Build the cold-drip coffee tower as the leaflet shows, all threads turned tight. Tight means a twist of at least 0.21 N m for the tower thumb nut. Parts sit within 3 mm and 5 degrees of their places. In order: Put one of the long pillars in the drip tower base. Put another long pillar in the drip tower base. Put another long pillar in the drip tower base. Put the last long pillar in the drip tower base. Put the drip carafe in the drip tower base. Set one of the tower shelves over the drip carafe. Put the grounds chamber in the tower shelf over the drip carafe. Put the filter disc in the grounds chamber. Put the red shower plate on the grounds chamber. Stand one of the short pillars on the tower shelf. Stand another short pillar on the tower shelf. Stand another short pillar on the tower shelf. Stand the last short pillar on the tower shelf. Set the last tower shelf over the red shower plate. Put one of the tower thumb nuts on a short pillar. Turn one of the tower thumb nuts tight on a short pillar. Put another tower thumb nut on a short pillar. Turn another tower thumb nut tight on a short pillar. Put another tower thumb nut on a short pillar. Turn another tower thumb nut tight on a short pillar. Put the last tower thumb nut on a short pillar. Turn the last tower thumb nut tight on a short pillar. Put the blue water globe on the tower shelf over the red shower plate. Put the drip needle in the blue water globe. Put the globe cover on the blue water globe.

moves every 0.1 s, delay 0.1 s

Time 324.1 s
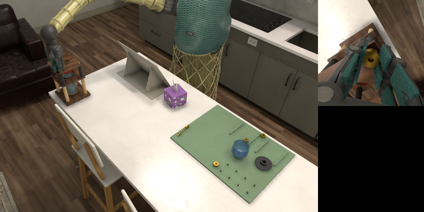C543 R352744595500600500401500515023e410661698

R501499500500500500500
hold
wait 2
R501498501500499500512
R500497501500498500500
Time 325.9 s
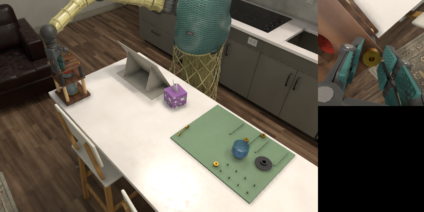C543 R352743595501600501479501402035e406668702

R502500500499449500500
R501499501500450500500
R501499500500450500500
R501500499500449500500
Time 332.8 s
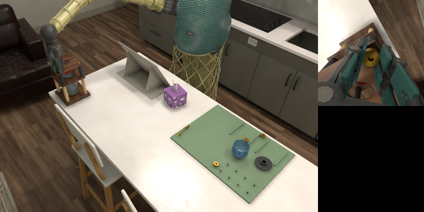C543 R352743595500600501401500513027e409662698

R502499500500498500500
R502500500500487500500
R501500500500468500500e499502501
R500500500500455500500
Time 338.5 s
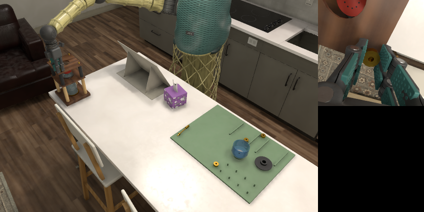C543 R352743595501600501566500425023e404672702

R500498501500551501500
R500498501500551501500
R501498501501551500500
R501498500501551500500
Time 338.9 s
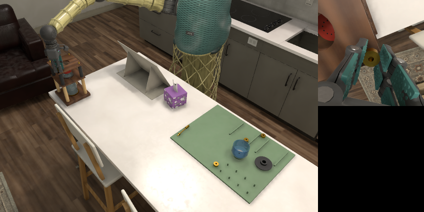C543 R352744595500600500494500400023e405669702

R501498500501551501500
R501498500501551501500
R501498501501551500500
R500498501500551500500
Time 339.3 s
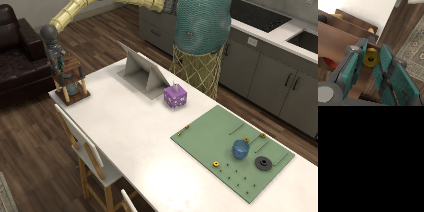C543 R352744595500600500425500434023e407665700

R500498501500551500500
R501498501501547500500
R501497500501529500500
R501497500500510500500
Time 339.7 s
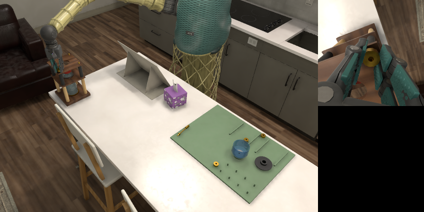C543 R352744595500600500400500503023e409662699

R501497501500502500500
hold
R501497501500499500512
hold
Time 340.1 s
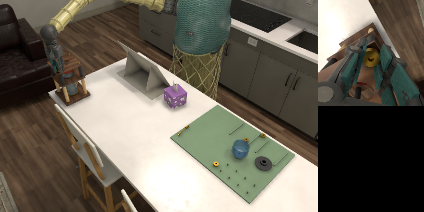C543 R352744595500600501401500513023e409662698

hold
R501500500500498500500
R501501499500495500500
R501500500500478500500
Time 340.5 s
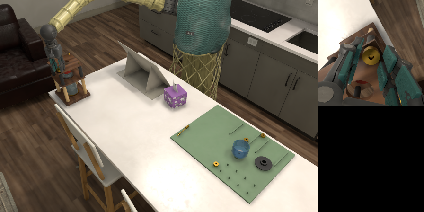C543 R352743595500600500401500511035e409662699

R501499500500460500500
R501499500500452500500
R501499500500449501500
R501499500500448500500
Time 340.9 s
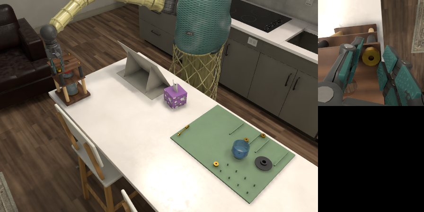C543 R351743595500600501408501461035e408664700

R501500500500449500500
R501500500500449500500
R501499500500448500500
R501499500500448500500
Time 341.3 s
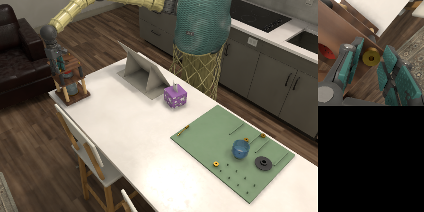C543 R351743595500600501463501407035e406668701

R501500500500449500500
R501499500499449500500
R501499500499449500500
R501499500500448500500
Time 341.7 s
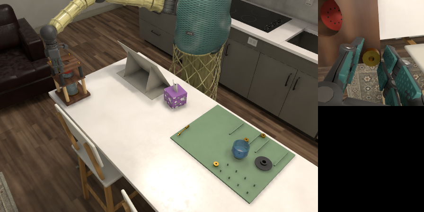C543 R351743595500600500540500408035e404671703

R501500500500448500500
R501500499500449500500
R501499500500449500500
R501499500500448500500
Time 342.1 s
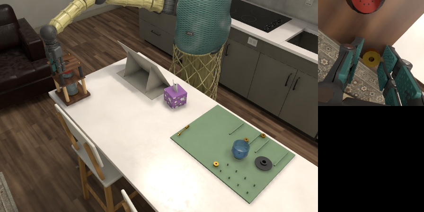C543 R351743595500600501593500464035e403674703

R501499500500448500500
R501499500500449500500
R501499500500449500500
R501499500500449500500
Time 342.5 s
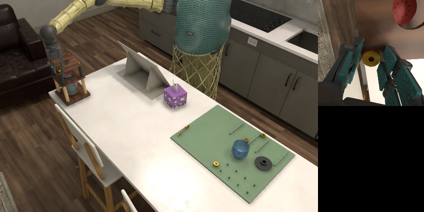C543 R351743595500600501591499541035e402677704

R501499500500448500500
R501500500500448500500
R501499500500449500500
R501499500500449500500
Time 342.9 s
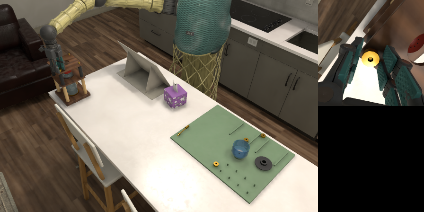C543 R351743595500600501535499594035e401679704

R501499500500452499500
R501499500500470500500
hold
R501499500500499500500
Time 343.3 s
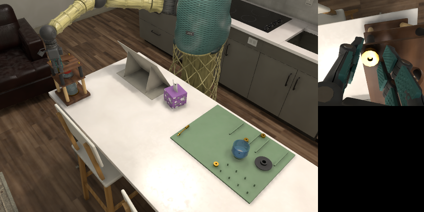C543 R351743595500600501471499596035e401680705

R501499500500500500465
hold
hold
hold
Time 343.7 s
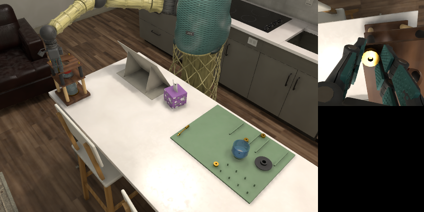C543 R351743595500600501470499595024e401680704

hold
hold
R501499501500521500500
R501499501500542500500
R501499501500549500500
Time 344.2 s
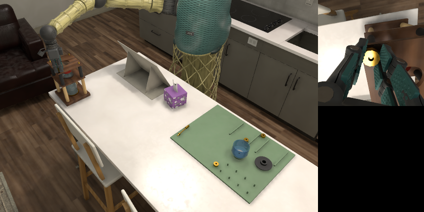C543 R351743595500600501482499598023e401680704

R501499501500550500500
R501499501501551500500
R501499501501552500500
R501499501501552500500
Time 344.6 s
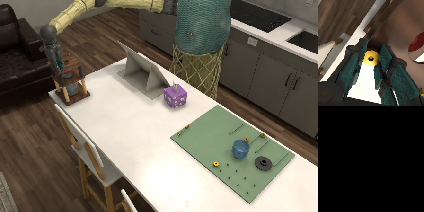C543 R351743595500600501554499584023e402678704

R501499501501552500500
R501499501501553500500
R501499501501553500500
R501499501501552500500e504491497
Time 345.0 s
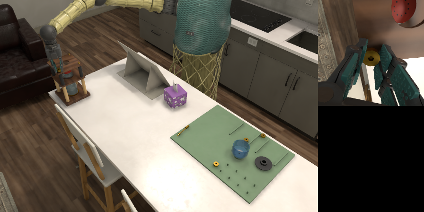C543 R351743595500600500598500520023e402676704

R501499501501552500500
R501499501501552500500
R501499501501552500500
R501499501501553500500
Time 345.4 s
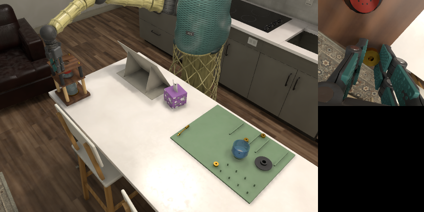C543 R351743595500600500583500444023e404673703

R501499501501553500500
R501499501501552500500
R501499501501552500500
R501499501501552500500
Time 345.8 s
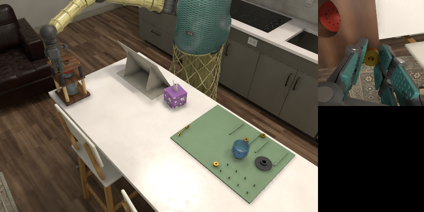C543 R351743595500600500518500402023e405670702

R501499501501552500500
R501499501501552500500
R501498501501552500500
R501498501501552500500
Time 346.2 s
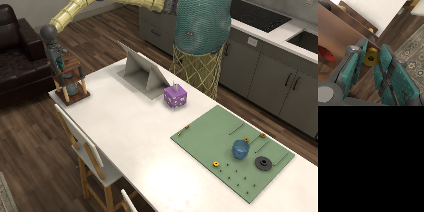C543 R351743595500600500442500418023e406667701

R501498501501553500500
R501498501501553500500
R501498501501550500500
R501498501501534500500
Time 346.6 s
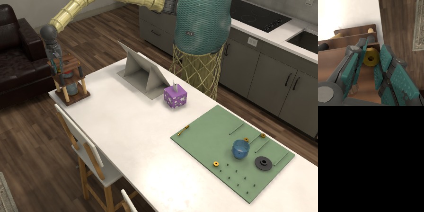C543 R351744595500600500401500485023e408664700

hold
R501498501500503500500
hold
hold
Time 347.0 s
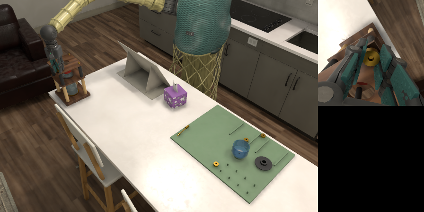C543 R351744595500600501401500515023e409662699

R501498501500499500512
R501498501500498500500
R501498501500498500500
R501499500500495500500
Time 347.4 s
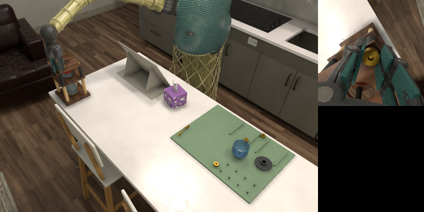C543 R351743595500600501401500515034e409662699

R501500499500478500500
R501500499500459500500
R501500500500451500500
R501499501500449500500
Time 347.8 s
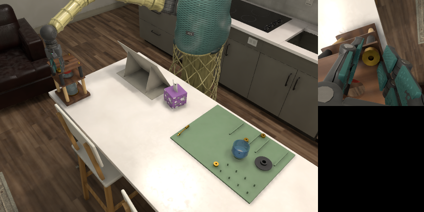C543 R351743595500600500402500481035e408664700

R502499500500448500500
R502500500500448500500
R501500500500448500500
R501499500500448500500
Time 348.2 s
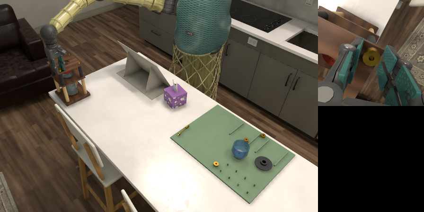C543 R352743595500600501444501417035e406668701

R501499499500448500500
R501500500500448500500
R501499500499449500500
R501499500499450500500
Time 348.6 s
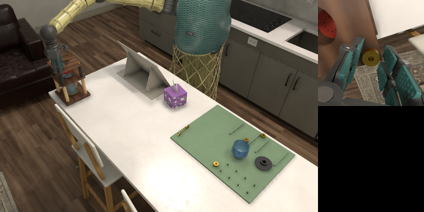C543 R352743595500600501521501402035e405671702

R501500500500450500500
R501500499500450500500
R501499499500450500500
R501499500500450500500
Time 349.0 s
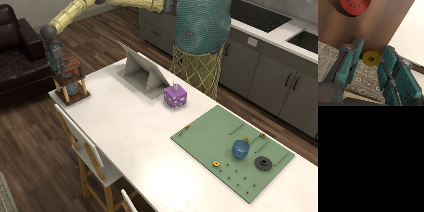C543 R351743595500600501583500444035e403674703

R501499501500451500500
R501499500499451500500
R501500500500450500500
R501499500500450500500
